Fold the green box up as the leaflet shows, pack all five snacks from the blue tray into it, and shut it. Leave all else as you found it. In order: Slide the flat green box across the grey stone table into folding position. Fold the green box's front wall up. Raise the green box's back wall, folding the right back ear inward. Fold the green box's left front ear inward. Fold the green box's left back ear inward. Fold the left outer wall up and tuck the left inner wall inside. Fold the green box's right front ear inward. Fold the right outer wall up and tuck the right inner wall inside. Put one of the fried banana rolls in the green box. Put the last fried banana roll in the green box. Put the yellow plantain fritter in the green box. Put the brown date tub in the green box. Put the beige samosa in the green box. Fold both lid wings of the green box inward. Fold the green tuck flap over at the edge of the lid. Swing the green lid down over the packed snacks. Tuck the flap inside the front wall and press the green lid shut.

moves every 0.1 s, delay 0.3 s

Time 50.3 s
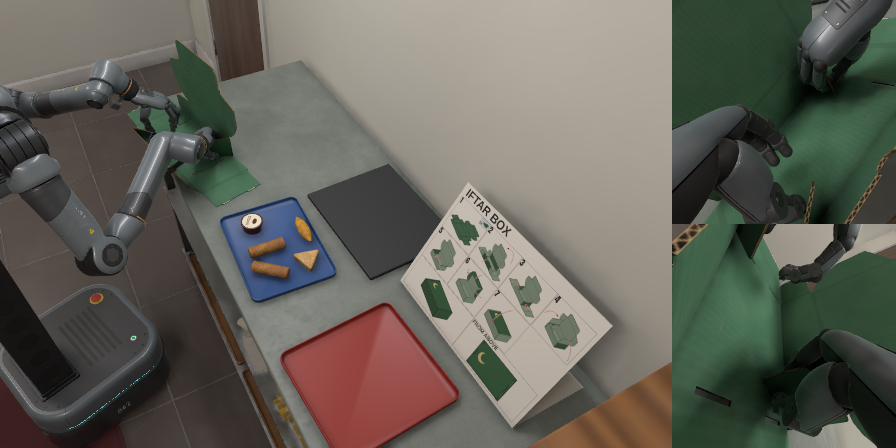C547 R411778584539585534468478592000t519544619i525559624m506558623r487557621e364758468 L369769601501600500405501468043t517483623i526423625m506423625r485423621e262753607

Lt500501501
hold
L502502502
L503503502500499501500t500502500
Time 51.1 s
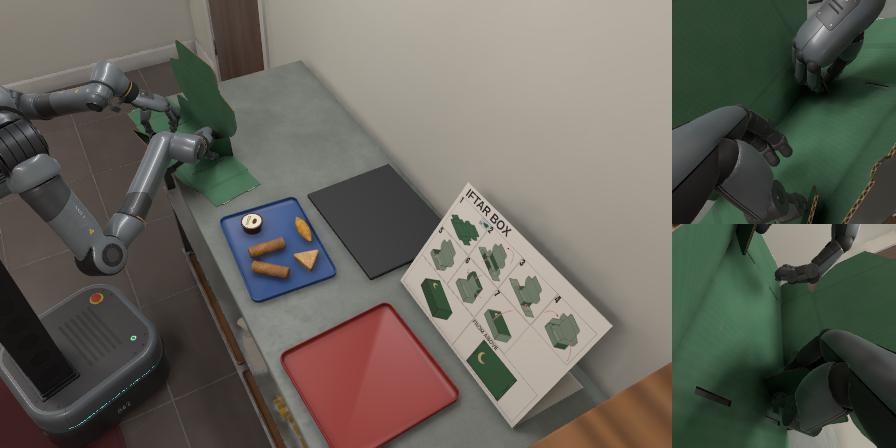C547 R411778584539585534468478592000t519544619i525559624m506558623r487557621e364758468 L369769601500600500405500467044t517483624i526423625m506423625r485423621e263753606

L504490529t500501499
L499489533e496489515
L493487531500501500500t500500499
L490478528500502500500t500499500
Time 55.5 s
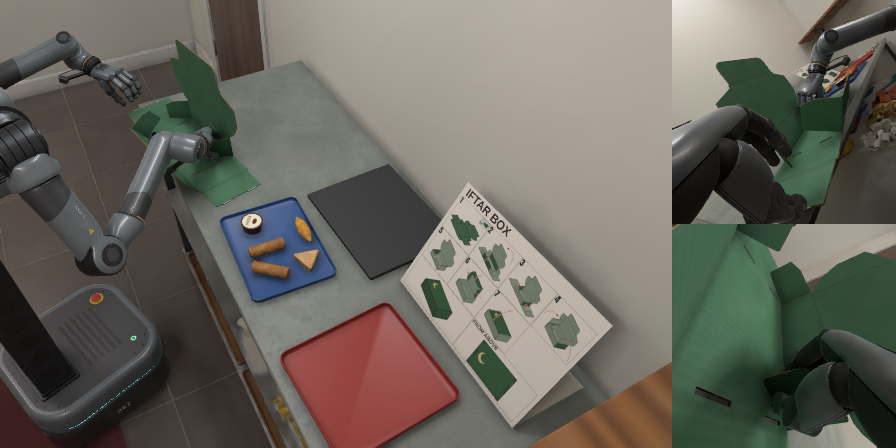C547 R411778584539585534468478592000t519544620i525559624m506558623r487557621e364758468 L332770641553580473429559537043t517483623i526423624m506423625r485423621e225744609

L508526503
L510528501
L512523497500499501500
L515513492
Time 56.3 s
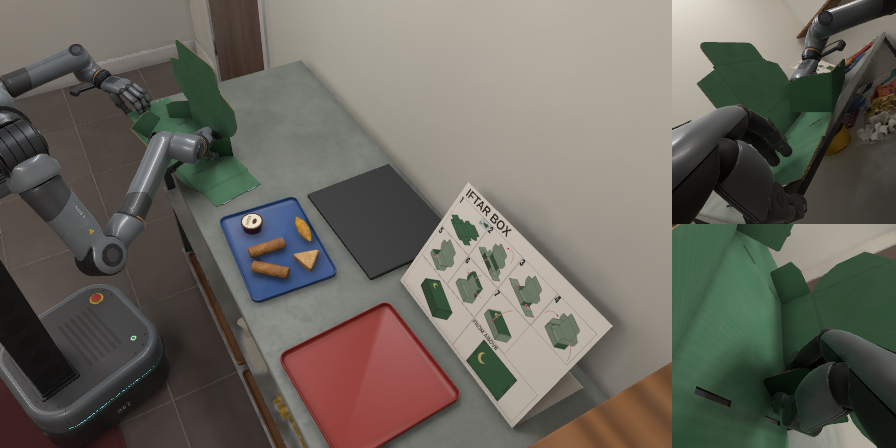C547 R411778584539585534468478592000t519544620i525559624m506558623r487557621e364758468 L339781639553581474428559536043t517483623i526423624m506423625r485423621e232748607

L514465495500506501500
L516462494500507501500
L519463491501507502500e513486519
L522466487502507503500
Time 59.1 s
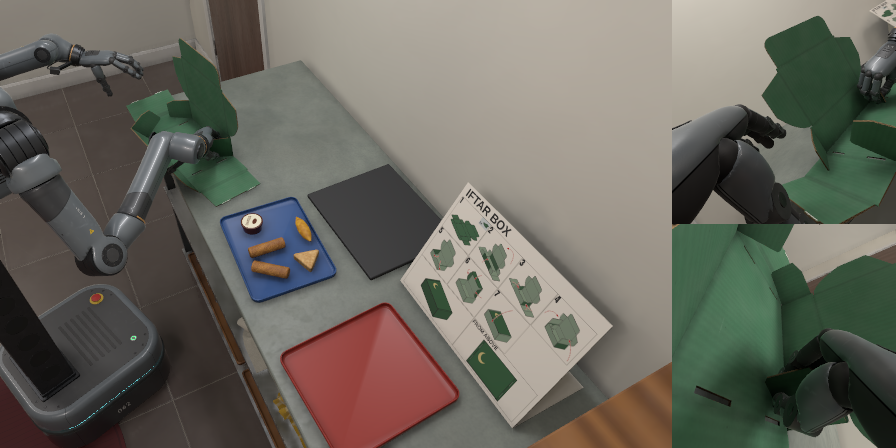C547 R411778584539585534468478592000t518544620i525559624m506558623r487557621e364758468 L333755640550587497415549482096t517513622i529393623m506393625r482393621e209738601

L488507504496482502500
L491513501495483502500
L495519498493483502500
L499524495491484502500
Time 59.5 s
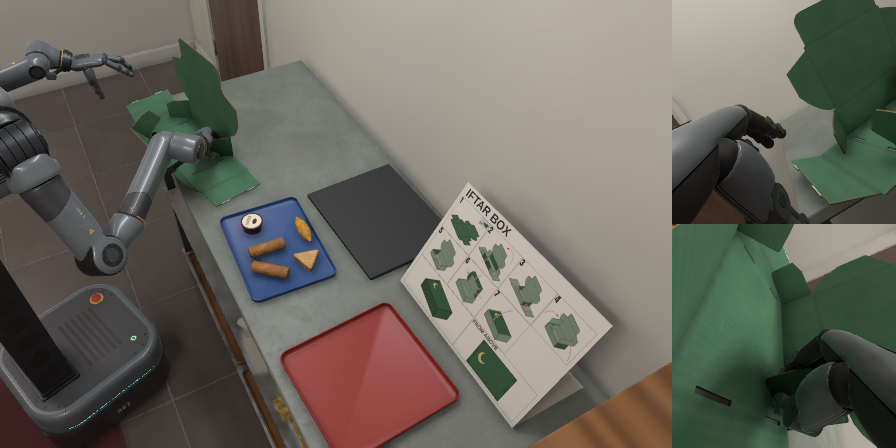C547 R411778584539585534468478592000t518544620i525559624m506558623r487557621e364758468 L326757642548587506422546457096t517513622i529393623m506393625r482393621e208747587

L502527492490485502500
L506526488492485502500
L512521483494484502500
L520511476498485502500
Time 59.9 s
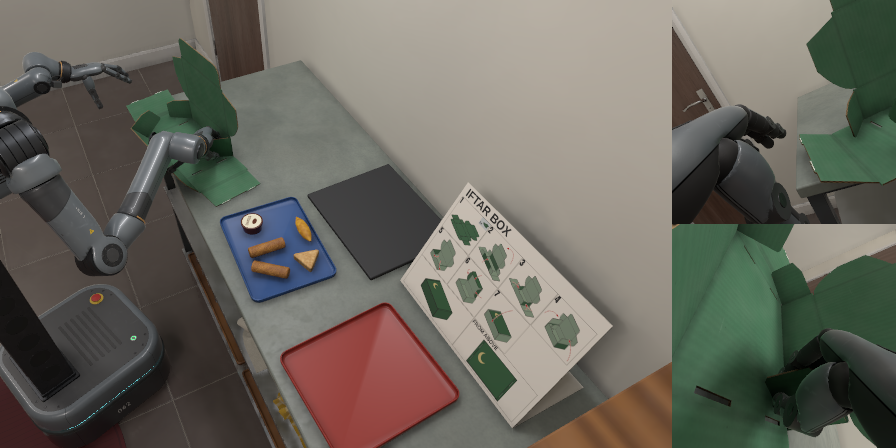C547 R411778584539585534468478592000t518544620i525559624m506558623r487557621e364758468 L324766639545589506435537434096t517513622i529393623m506393625r482393621e216756572

L524502472501487501500e528509468
L517499481502492501500e513503486
hold
L502501501
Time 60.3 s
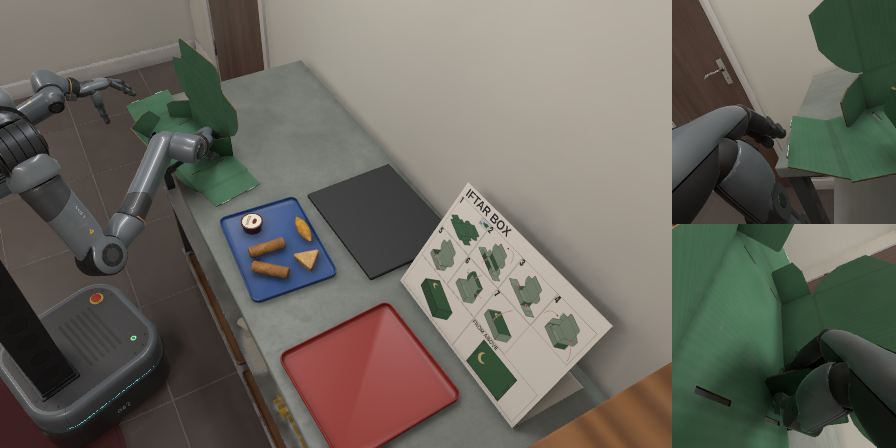C547 R411778584539585534468478592000t518544620i525559624m506558623r487557621e364758468 L330771630542590512451533419096t517513622i529393623m506393625r482393621e229763556

hold
hold
L509497492502498497500e499499495
L518493480505496492500e498498486
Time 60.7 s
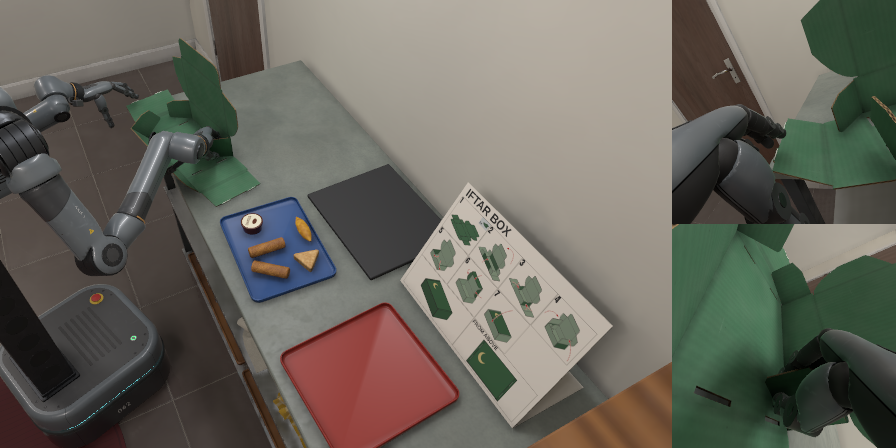C547 R411778584539585534468478592000t518544620i525559624m506558623r487557621e364758468 L332771628541590514453534419096t517513622i529393623m506393625r482393621e230763555

L523491473509496488500e497496480
L523491472511497486500e496495479
L523492472511498486500e497495480
L522494472512500487500e498496485
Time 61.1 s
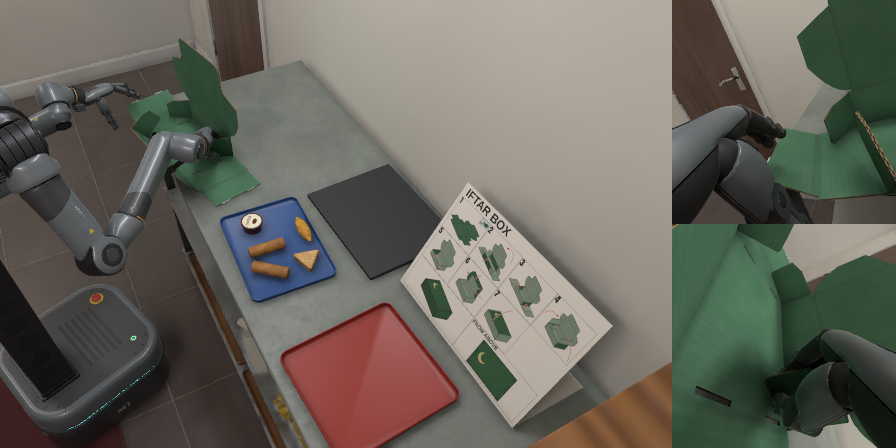C547 R411778584539585534468478592000t518544620i525559624m506558623r487557621e364758468 L338768622549584523461545420096t517513622i529394623m506393625r482393621e229762550

L523496477509502491500e501500500
L524497485505503497500e506506517
L525496499502502502500e514510528
L526496508499502506500e522511535
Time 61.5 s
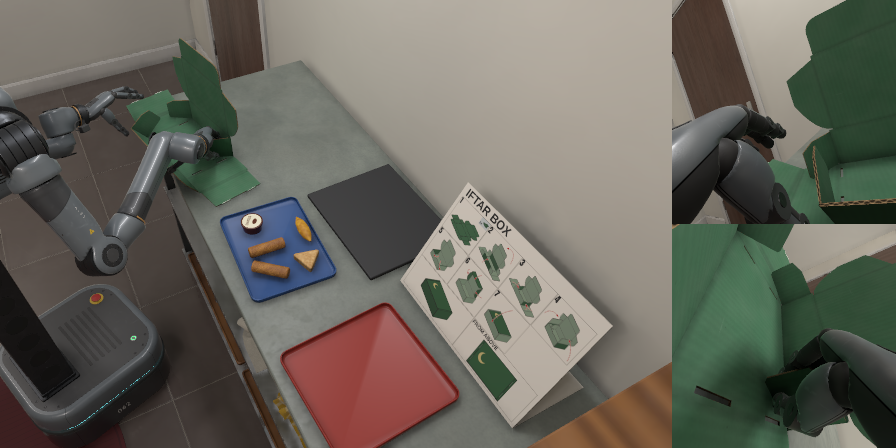C547 R411778584539585534468478592000t518544620i525559624m506558623r487557621e364758468 L347763610562570536471563428096t517513622i529394623m506393625r482393621e229761545

L524498509501503510500e521509539
L520500505504505512500e517506535
L516500502507507512500
L514501498508509512500t501498501
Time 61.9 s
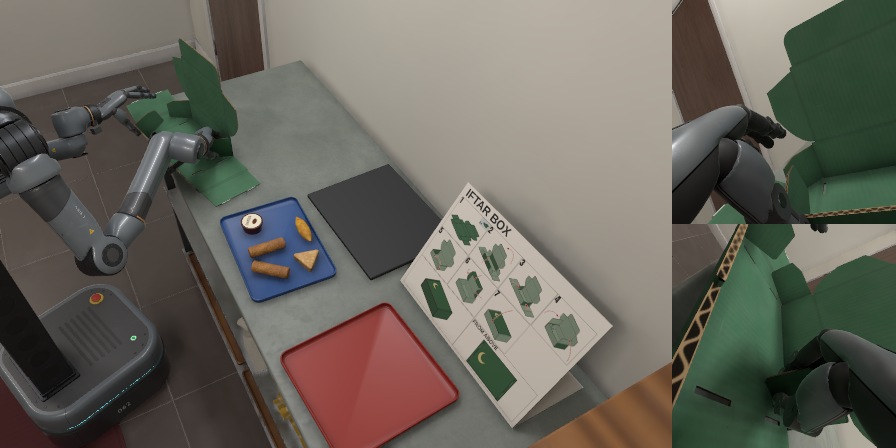C547 R411778584539585534468478592000t518544620i525559624m506558623r487557621e364758468 L357762611558573536464562431096t516514621i529394623m506393625r482393621e236765559

L512501496508511512500
L510501496506514511500
L509502498503515510500t502496501
L508503500500515509500
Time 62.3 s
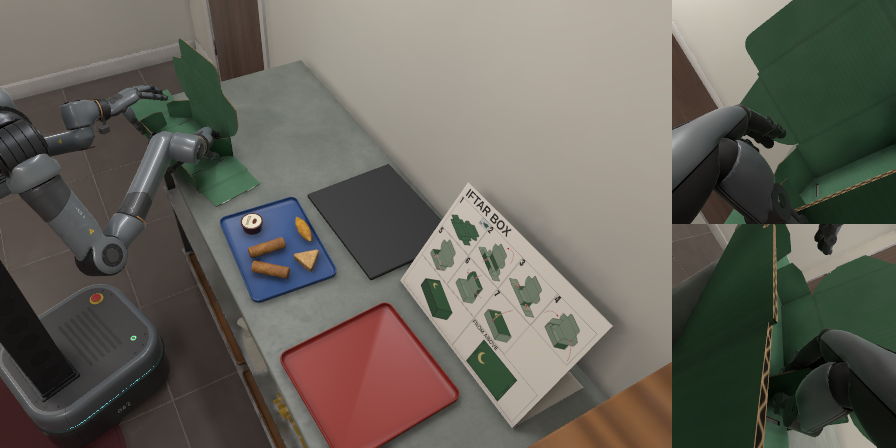C547 R411778584539585534468478592000t518544620i525559624m506558623r487557621e364758468 L362762611549579537444561444096t516515621i529394623m506393625r482393621e240766570

L507504501497514510500t501496502
L506505503494512512500
L505506505492512512500t500497501
L503506506493513511500t499498501
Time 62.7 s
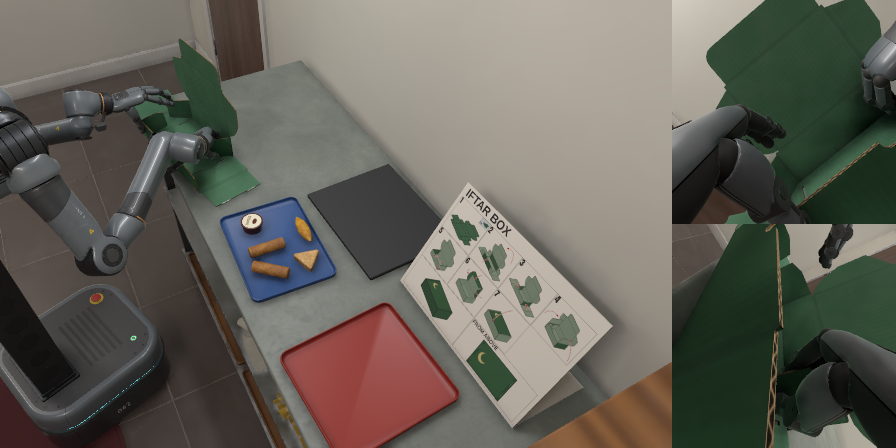C547 R411778584539585534468478592000t518544620i525559624m506558623r487557621e364758468 L365763609544586527425551459096t518513621i529394623m506393625r482393621e241763584

L499504507494515508500
L495502508495516505500t498493502i500501501m500501500r500502500
L495501509496517504500t498494502i500505502m500505500r501506500
L497502508497516503500t499496501
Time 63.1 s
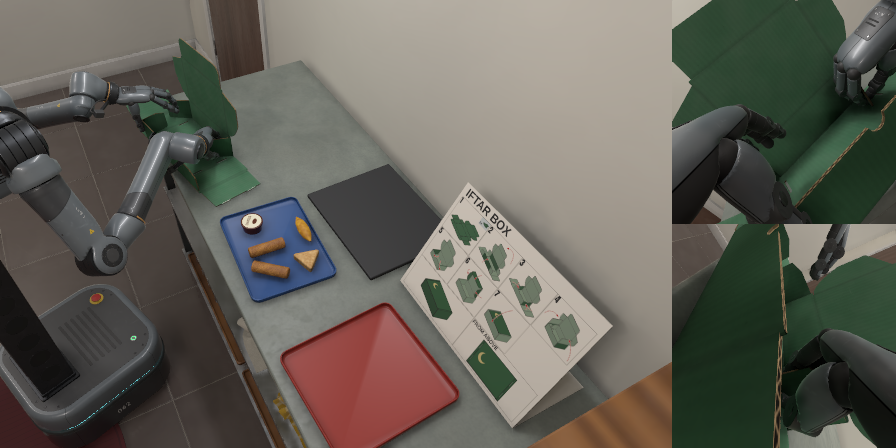C547 R411778584539585534468478592000t518544620i525559624m506558623r487557621e364758468 L365765610533594511411535472096t519512622i529394623m506393625r482393621e242757599

L499502507497514503500t500499500i499506501m500504500r500505500
L501502507498513503500t500502499m500504499
L503502507499513502500t500496501i500502501m500501500
L503503507500513502500t500501500i500498500
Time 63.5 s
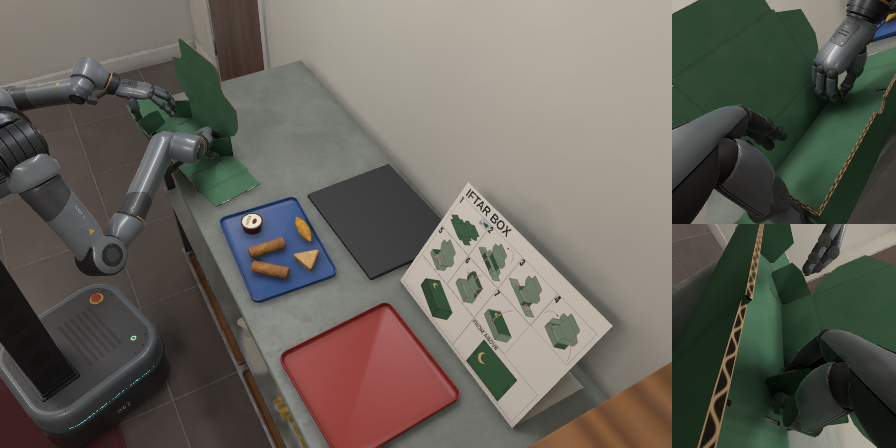C547 R411778584539585534468478592000t518544620i525559624m506558623r487557621e364758468 L362766612530595500405530490093t517507624i529398625m506397625r483399621e239750609

L502502507500512502500t500499500i500501500m500502500
L503502506500512502500t500490502i500507501m500506500r500505500
L504502506500512503500t499500500i500501499m500502500r500504500
L505502506500512503500t500497499i500504499m500506500r501508500
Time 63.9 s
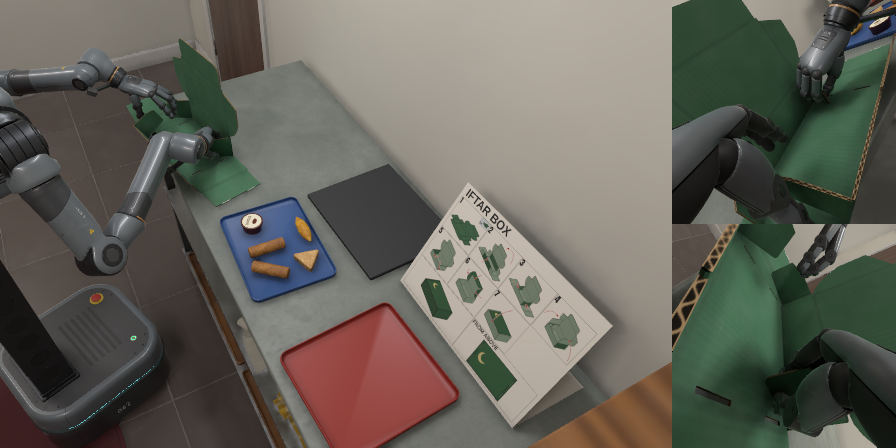C547 R411778584539585534468478592000t518544620i525559624m506558623r487557621e364758468 L363766615526596494404527511090t517506624i528401625m506399625r483401621e239739620

L505502505501513502500t500494499i499508499m500510500
L506503505501513501500t500492499i499509500m500511500r501506500
L507503505501512502500t500493499i500504500m500505500r500505500
L507502504502512502500t500497500i500502500m500502500
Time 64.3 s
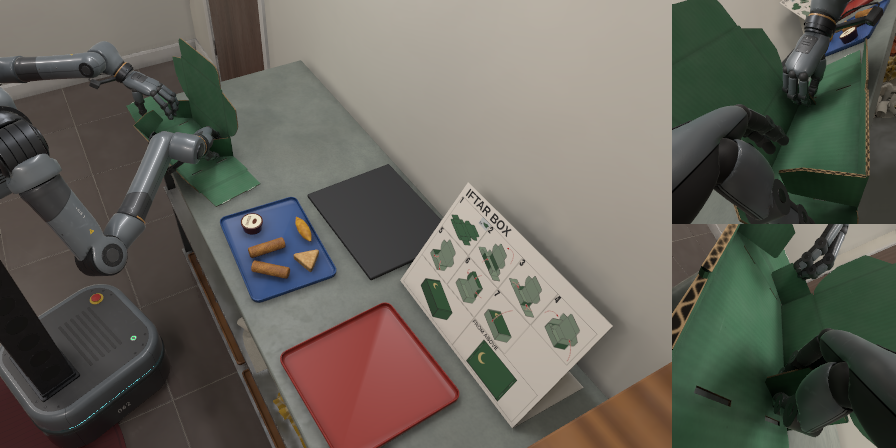C547 R411778584539585534468478592000t518544620i525559624m506558623r487557621e364758468 L364767617522597490407524530075t517500624i528408625m506408625r483409621e243733625

L507502504502513502500t500496500i500503500m500502500
L507502505502512502500t500486500i499509500m500505500
L508502505501512502500t500499500i500500499m500501500
L507502504501513502500t500503500i500498500m500499500
